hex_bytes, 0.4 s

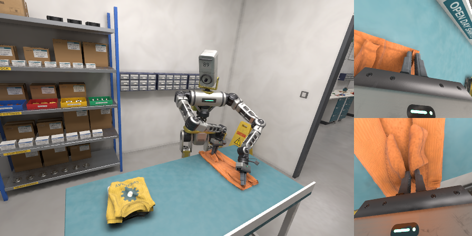R 354 716 1216, -17 98 -10, -85 -20 -48, 12. L 477 726 884, -9 73 -67, -76 -48 -43, 9. Base. Camera 1555, 3 34 94, 100 -8 0

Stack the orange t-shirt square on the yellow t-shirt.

7FE7B478B869809801DB28277877B78967FE861E97800800800
